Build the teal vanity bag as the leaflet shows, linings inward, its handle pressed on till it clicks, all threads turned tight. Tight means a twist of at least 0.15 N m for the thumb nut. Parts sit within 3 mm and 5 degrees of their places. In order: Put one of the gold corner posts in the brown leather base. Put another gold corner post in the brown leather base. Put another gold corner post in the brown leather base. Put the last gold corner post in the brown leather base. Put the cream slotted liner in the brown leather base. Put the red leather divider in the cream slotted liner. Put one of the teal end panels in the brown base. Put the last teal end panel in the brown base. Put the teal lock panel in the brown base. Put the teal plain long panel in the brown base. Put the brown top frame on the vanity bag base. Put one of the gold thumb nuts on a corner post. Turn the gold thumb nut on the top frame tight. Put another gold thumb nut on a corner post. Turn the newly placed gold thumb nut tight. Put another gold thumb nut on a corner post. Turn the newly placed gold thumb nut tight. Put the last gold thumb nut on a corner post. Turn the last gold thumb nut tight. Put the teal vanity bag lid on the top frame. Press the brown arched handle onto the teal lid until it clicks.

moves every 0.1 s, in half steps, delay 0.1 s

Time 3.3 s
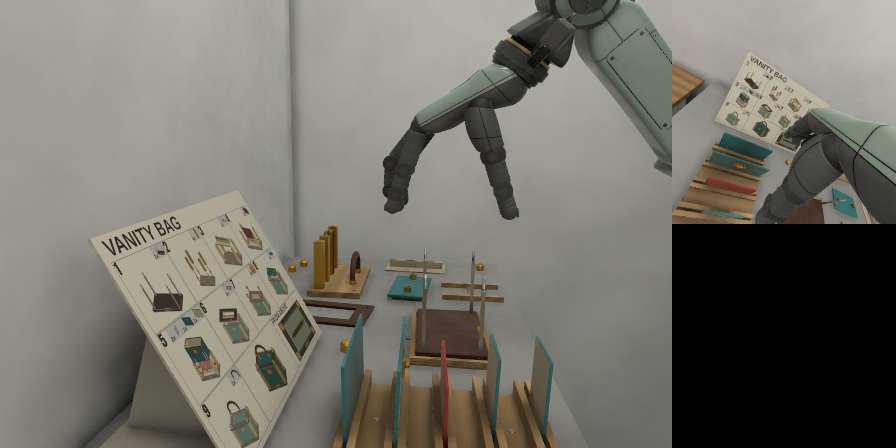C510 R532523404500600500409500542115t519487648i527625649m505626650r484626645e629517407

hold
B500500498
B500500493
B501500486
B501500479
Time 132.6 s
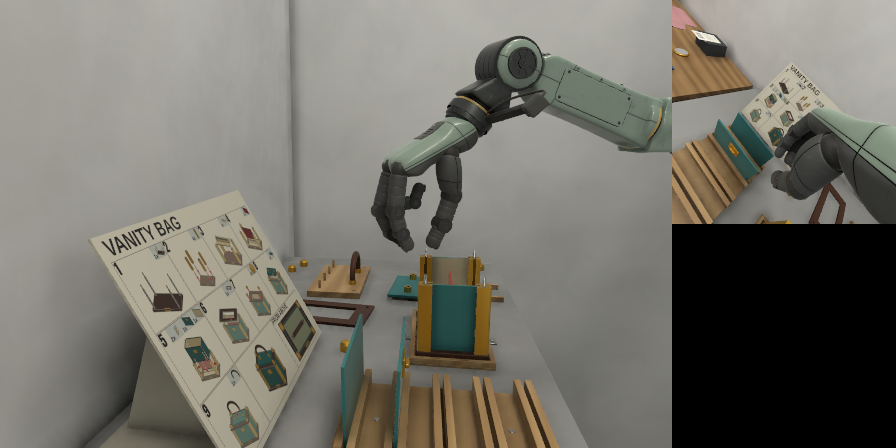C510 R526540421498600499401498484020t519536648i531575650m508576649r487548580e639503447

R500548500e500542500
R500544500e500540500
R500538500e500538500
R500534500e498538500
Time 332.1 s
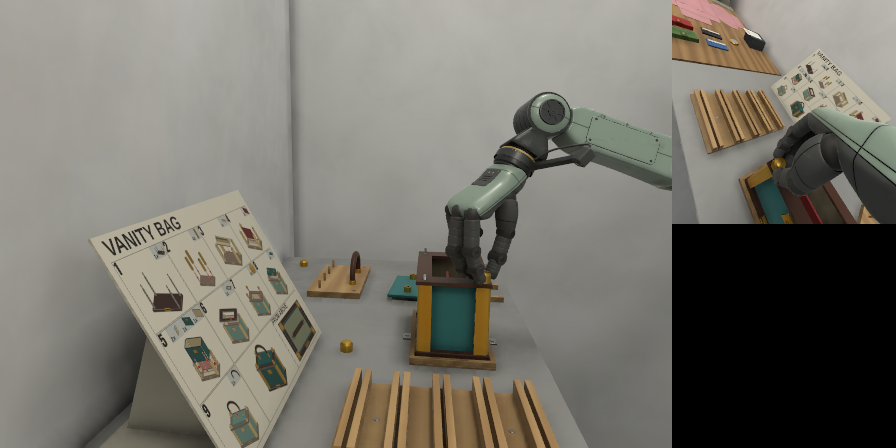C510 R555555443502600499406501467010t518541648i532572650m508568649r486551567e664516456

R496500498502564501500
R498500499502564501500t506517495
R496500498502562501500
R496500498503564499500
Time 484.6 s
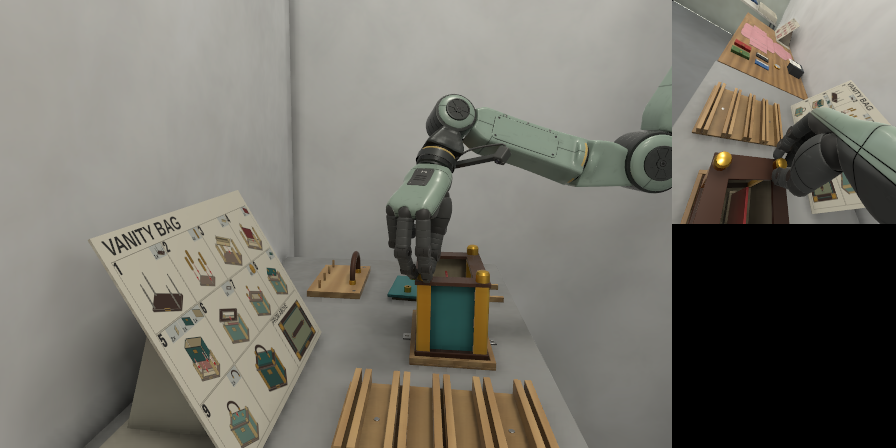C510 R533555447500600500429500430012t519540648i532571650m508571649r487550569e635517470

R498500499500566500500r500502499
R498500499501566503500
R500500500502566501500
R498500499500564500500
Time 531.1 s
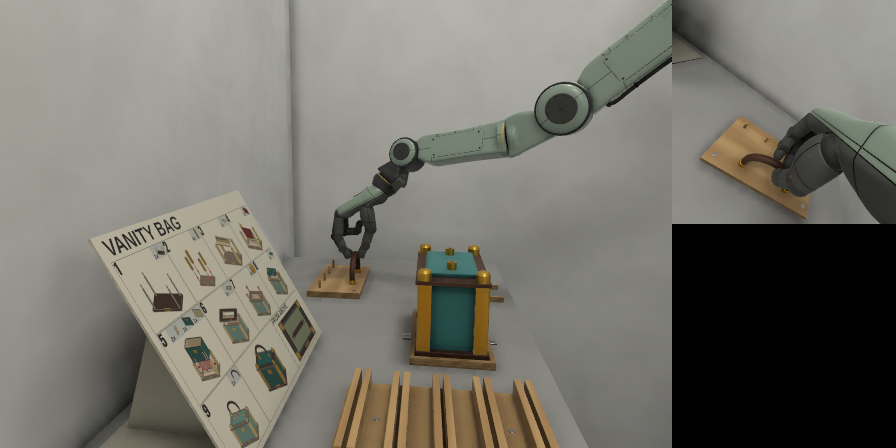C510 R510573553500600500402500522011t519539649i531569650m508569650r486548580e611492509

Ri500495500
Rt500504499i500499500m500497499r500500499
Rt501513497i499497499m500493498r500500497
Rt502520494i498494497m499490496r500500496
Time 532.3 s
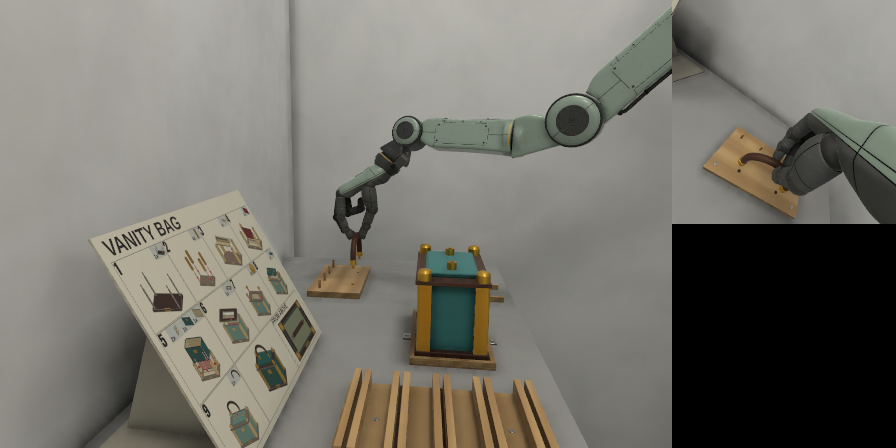C510 R511559550499600500402499522007t520541648i531567650m508568650r486549571e616498505

R527456440r500501497
R529452430
R535450421
R536448415r500501499
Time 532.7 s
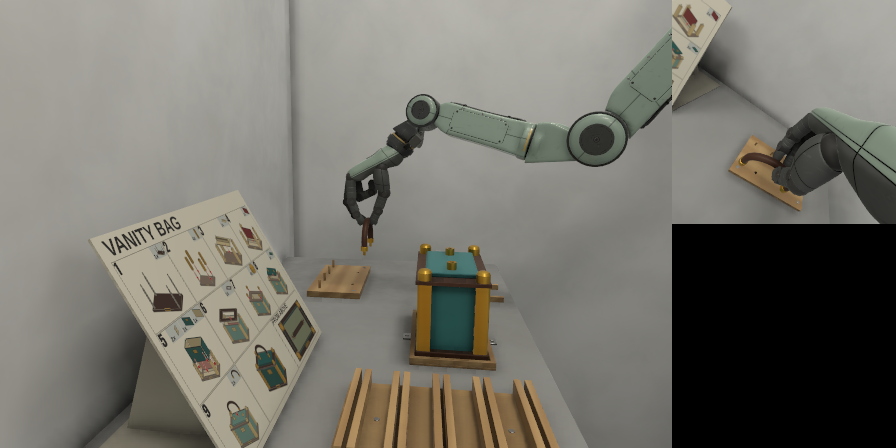C510 R517549536500600500402500522007t520541648i531567650m508567650r486550568e623506497

R537450413
R538456412
R538460410
R539466408497500496500
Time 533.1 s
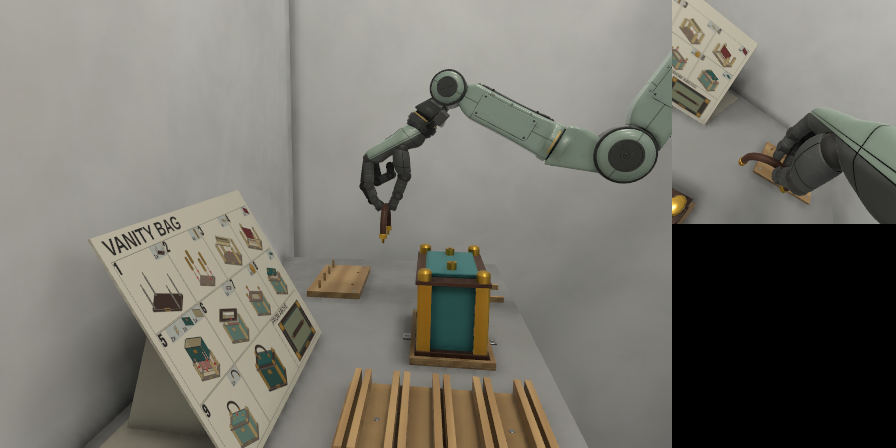C510 R527537514499600500402499522007t520541648i531567650m508567650r486551568e632515485

R540472406
R541478404
R542484403
R540490402
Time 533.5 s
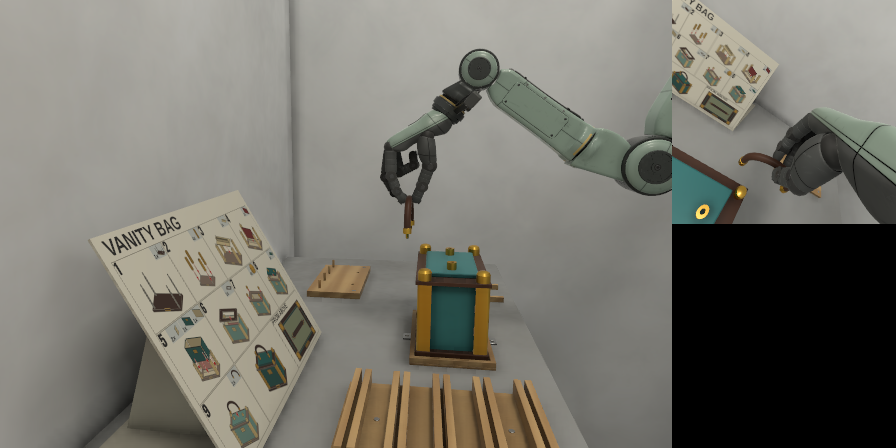C510 R535532496500600500403500522007t520541648i531567650m508567650r486551568e637518479

R540496402
R542500403
R538502412
R526502435
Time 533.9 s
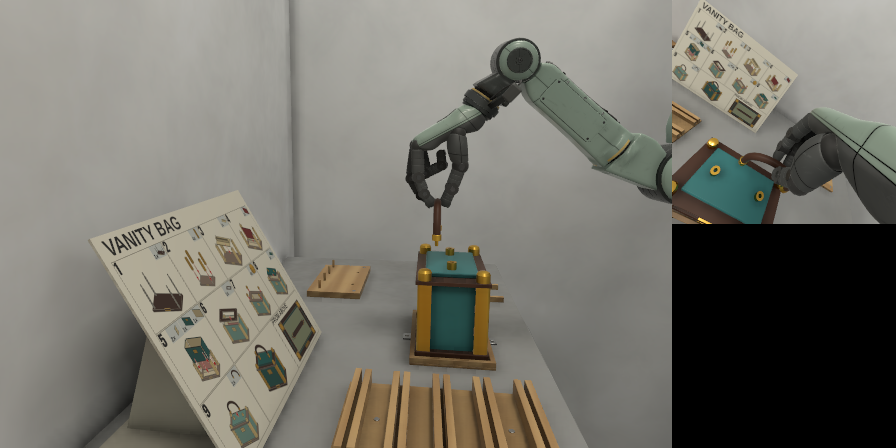C510 R545531472500600500403500522007t520541648i531567650m508567650r486551568e647522470

R516504461497498496500
R508502484
R502500496498500499500
R500500500
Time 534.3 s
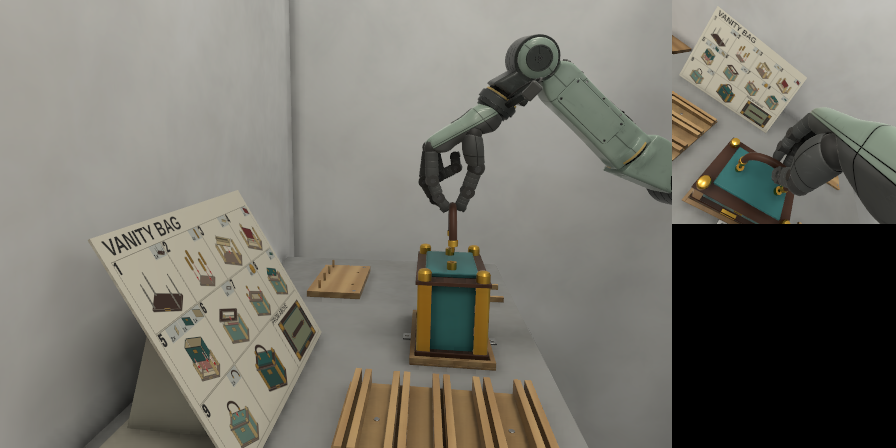C510 R547531467501600499402502522007t520541648i531567650m508567650r486551568e648522468

hold
hold
hold
hold
R499504502504498502500
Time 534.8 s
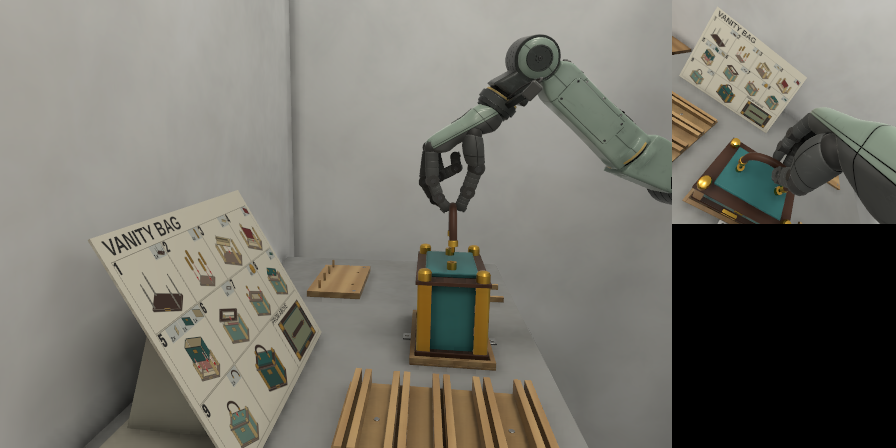C510 R547532467501600499402502522007t520541648i531567650m508567650r486551568e648522468

R501506503505498503500
R502512501504498502500
R500516500504498502500
R500510500
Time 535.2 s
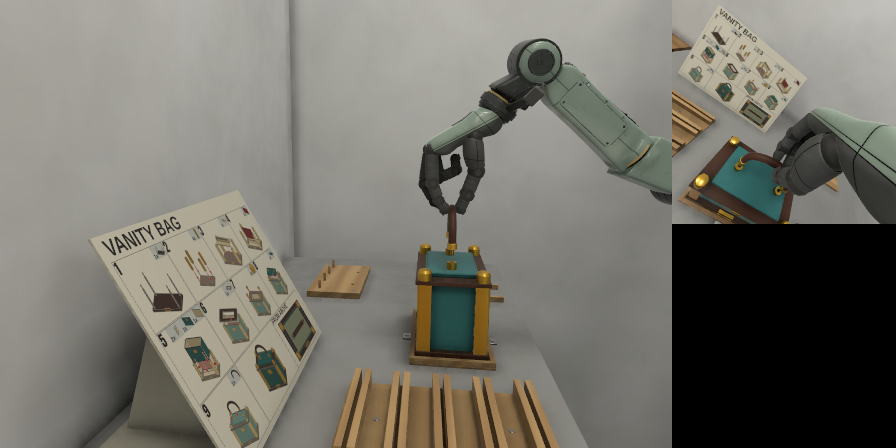C510 R547534467500600502402500520007t520541649i531567650m508567650r486551568e650523468

hold
R500500500
Rt500518494m500489495
hold
hold
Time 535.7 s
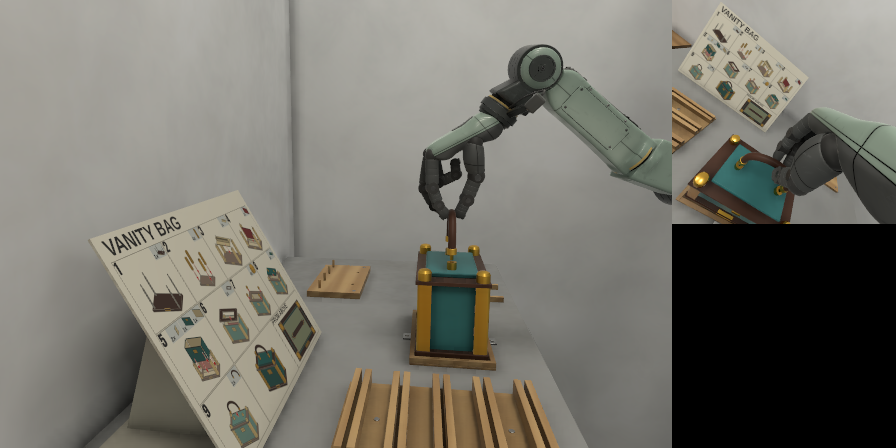C510 R547535467500600502402499520007t520541649i531567650m508567650r486551568e651523468

hold
hold
R500502500
R500504500
R500504500
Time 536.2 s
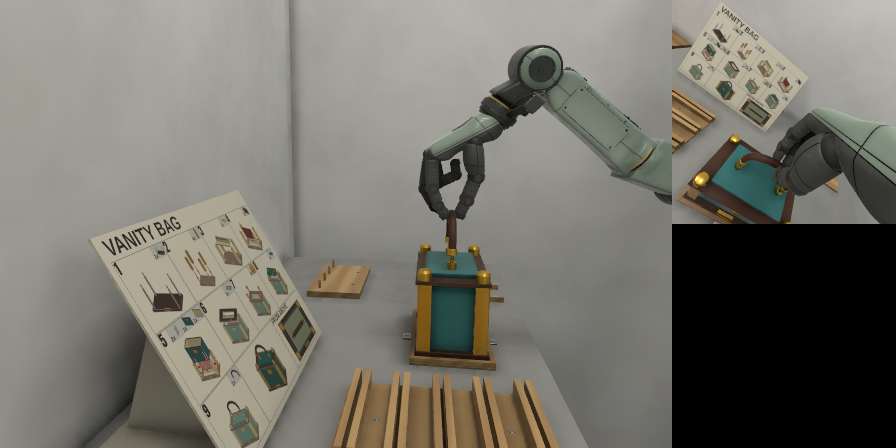C510 R547535467500600502402499520007t520541649i531567649m509567650r486551568e651523468

R500506500
R502510501
R502510501
R502512501
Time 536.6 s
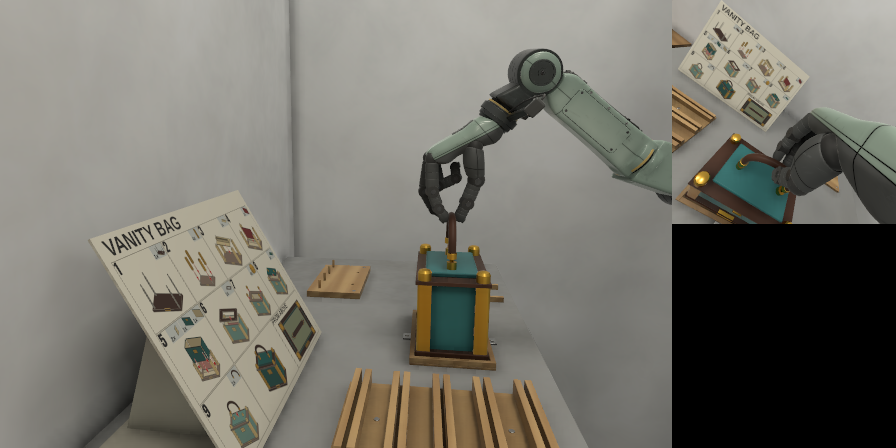C510 R547536467500600502402499520007t520541649i531567649m509567650r486551568e652523468

hold
hold
hold
R498502504
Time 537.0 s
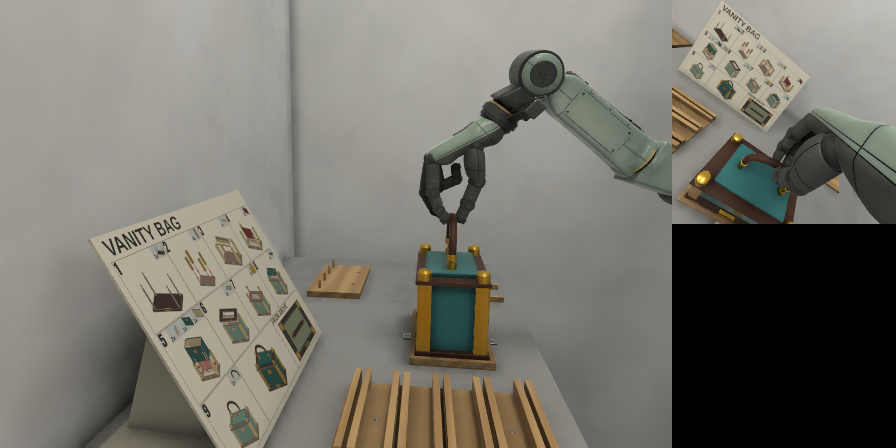C510 R547537467499600502402499520007t520540649i531567649m509567650r486551568e652523468

R499494502
R500490500
R501486498
R501488498
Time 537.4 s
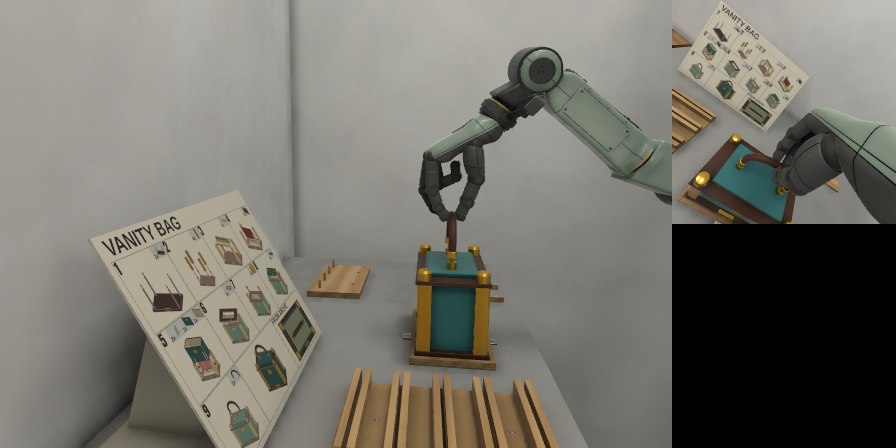C510 R547535467500600502402499520007t520541649i531567649m509567650r486551568e651523468

hold
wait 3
Rt501519494i498492497
R500500500
hold
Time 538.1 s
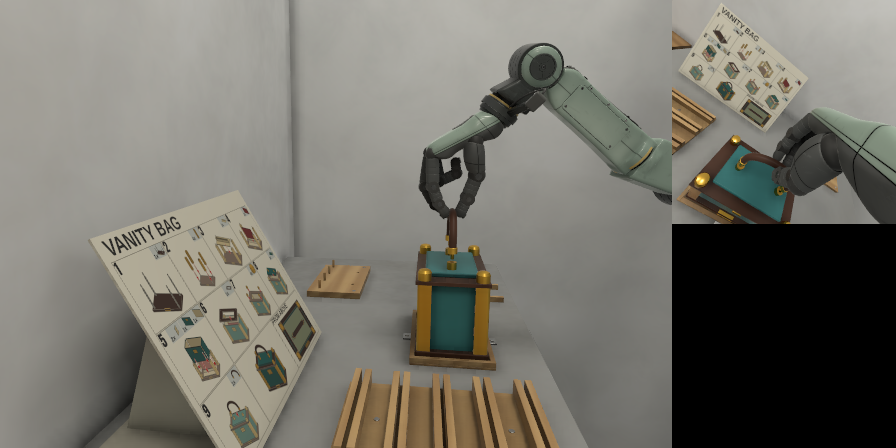C510 R547534467500600502402499520007t520541649i531567649m509567650r486551568e651523468

hold
R498502504
R499502506498502499500
R500502504
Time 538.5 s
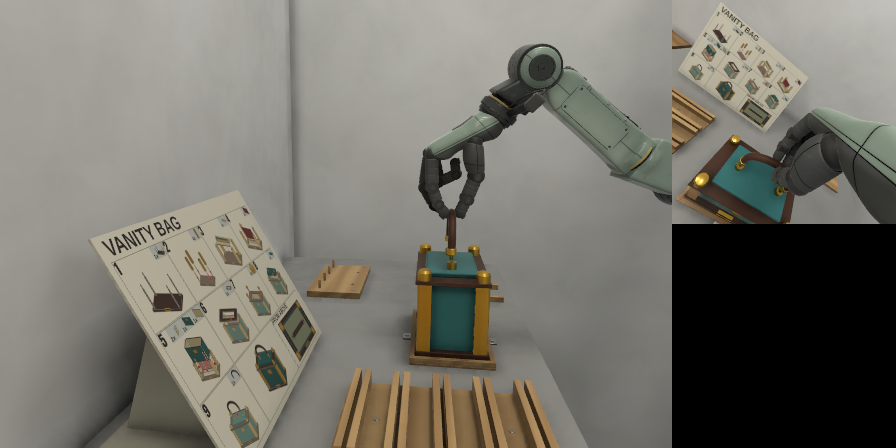C510 R547535467500600502402500521007t520541649i531567649m509567650r486551568e650523468

hold
hold
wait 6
R500504500498500499500
R500506500
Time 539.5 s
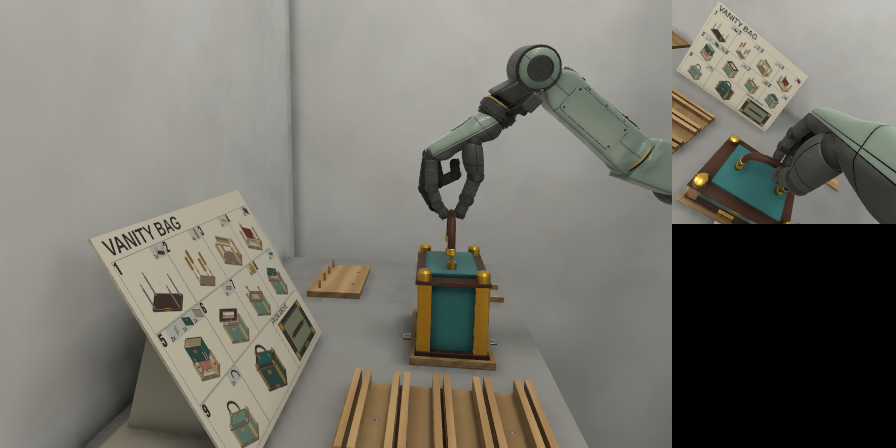C510 R547535468500600502402500521007t520541649i531567649m509567650r486551568e651523468

R502506501500498500500
R502508501
R500510500
R500510500t502519494m498489494
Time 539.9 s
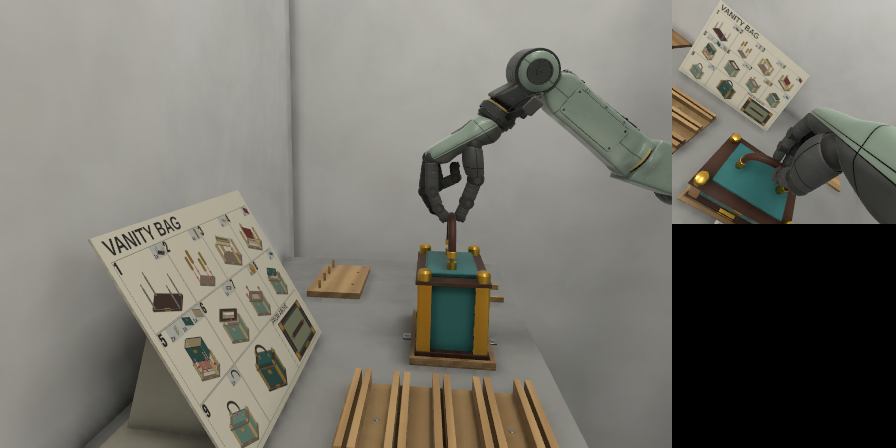C510 R547536468501600501402500520007t520541649i531567649m509567650r486551568e651523468

R500506500
hold
hold
R499504502t503529488i497487495m499484491
R499510502t505540482i496482493m499479488
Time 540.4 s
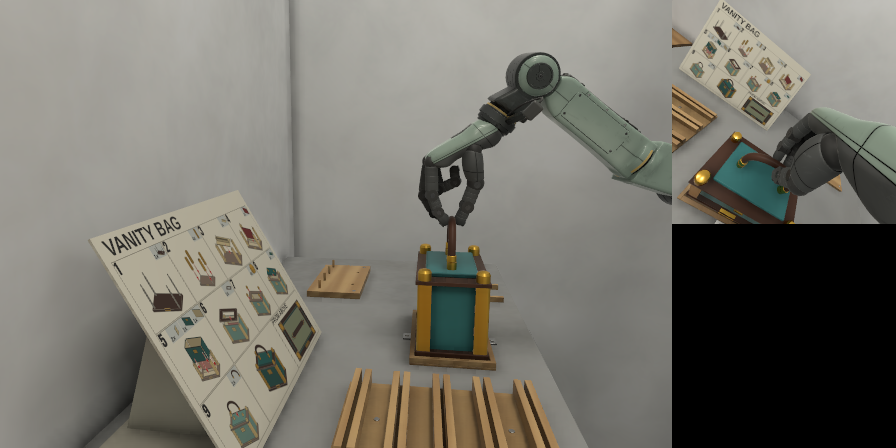C510 R547538468500600501402500520007t520540649i531567649m507567650r486551568e652523469

R500514500t505541481i497482492
R500518500i497482492m500479488
R499522502
R497524501
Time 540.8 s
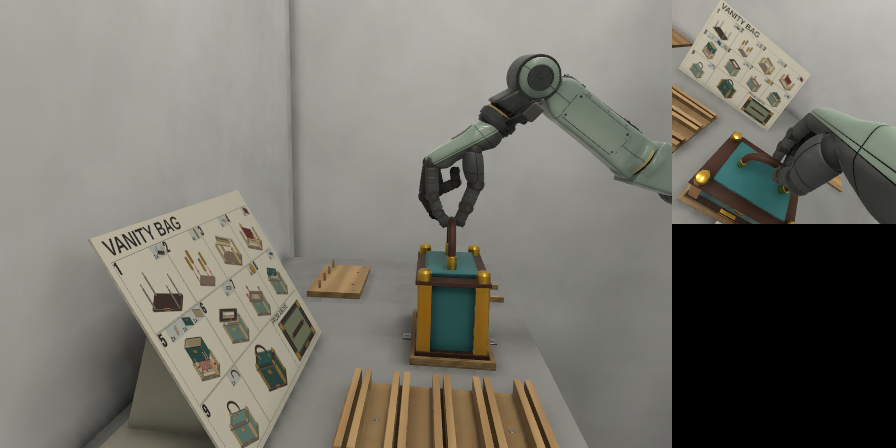C510 R547538468500600501402500520006t520541648i531566649m508566649r486551568e653523469

R497530501t505541480i497481491m499481490
R499532502
R499532502
hold
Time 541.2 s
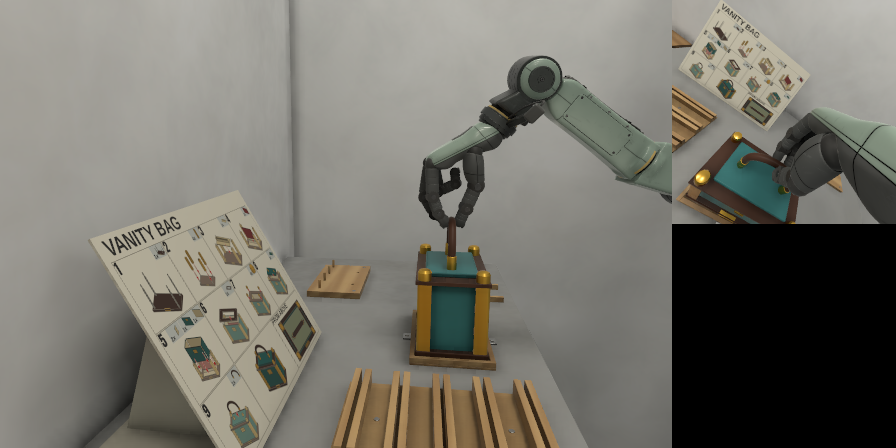C510 R547539468499600501402499520006t520541648i532566649m507566649r486551568e653523469

hold
hold
R500522500
R500512500
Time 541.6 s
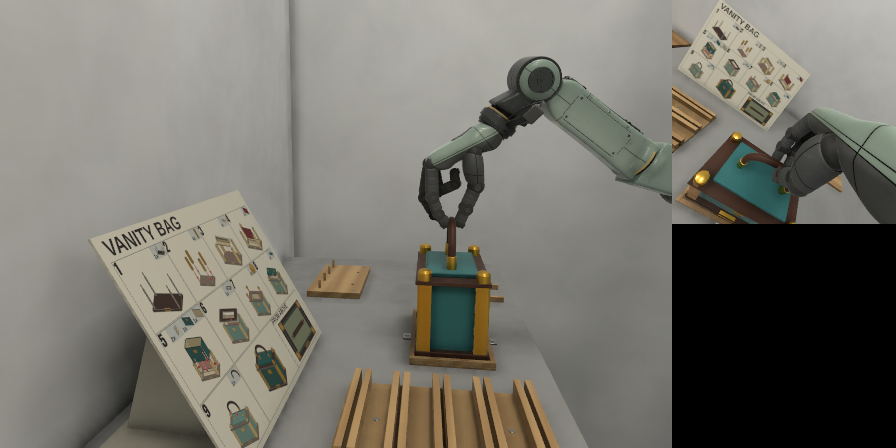C510 R547539468499600501402499520006t520540648i532565649m507566648r486551568e653523469

R500506500
R500500500
R500496500
R500492500
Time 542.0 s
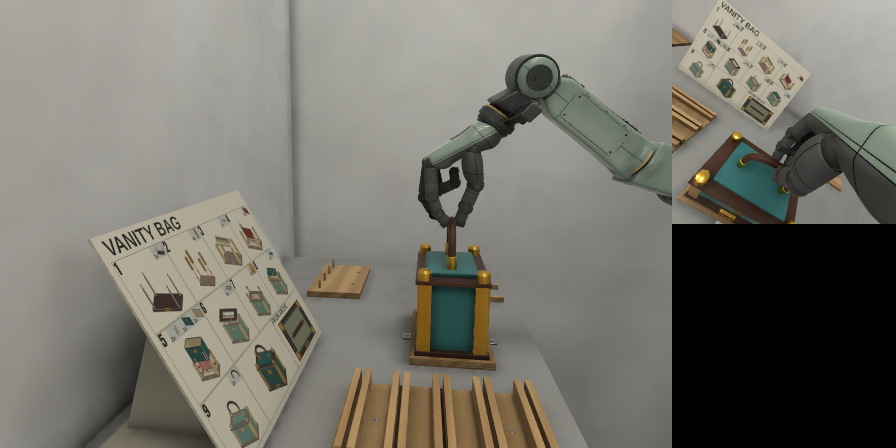C510 R547538468501600501402500520006t520540648i532565649m507566649r486551568e652523469

hold
hold
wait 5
R500502500
R500504500
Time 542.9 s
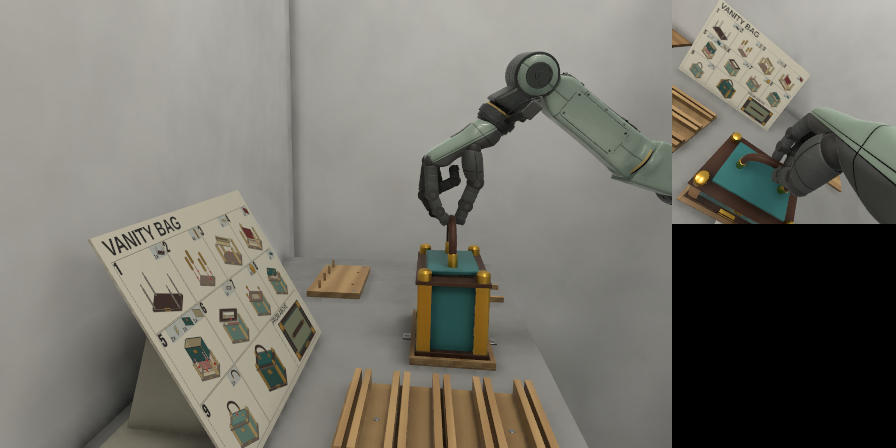C510 R547537468500600501402500520006t519540648i532565649m507566649r486551568e652523468

R500504500i495483492
R500504500
hold
hold
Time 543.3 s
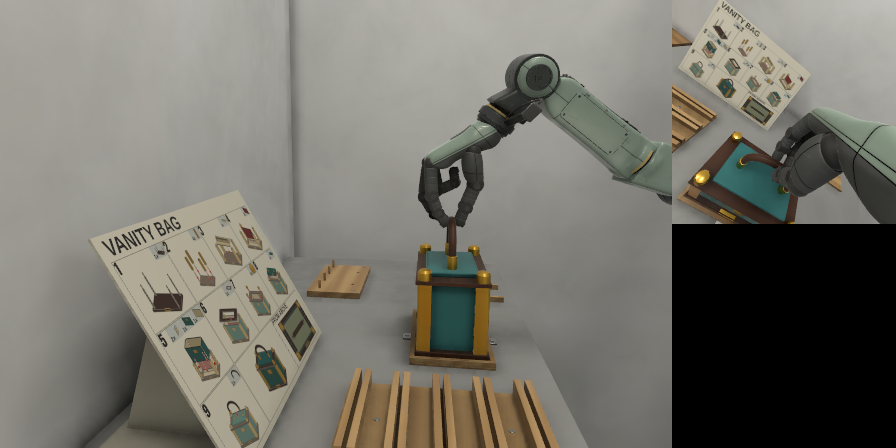C510 R547538468500600501402500520006t520540648i532565649m507566649r486551568e652523468

hold
Rt502522492i497491496m500490495
R500502500t500501500i500500501m500499500
Rt500499500i500501500m500501500
hold
Rt500500499i500501499m500501499
